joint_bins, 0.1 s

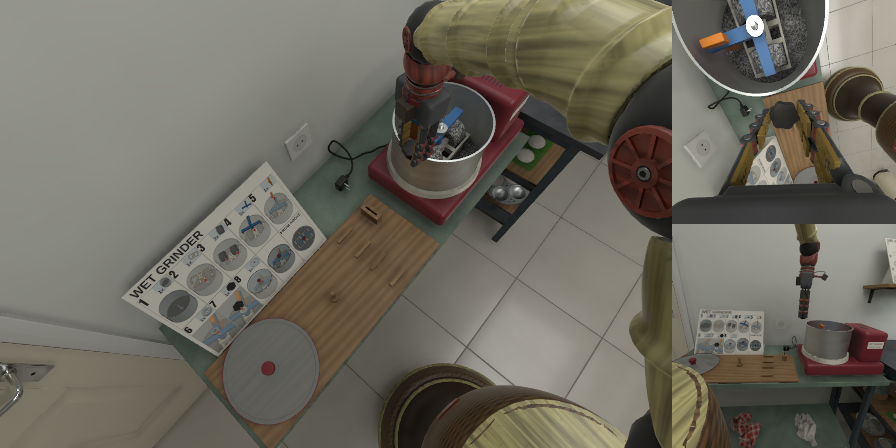R joints 25 33 9 84 0 54 -111, 634 -283 302, 0 0 -100, -100 8 0, 41. Torso joints 267. Base. Camera 345 84 951, 36 -18 -91, -63 -77 -10

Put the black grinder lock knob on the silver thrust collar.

133 136 125 117 128 134 103 65 128 128 128 128
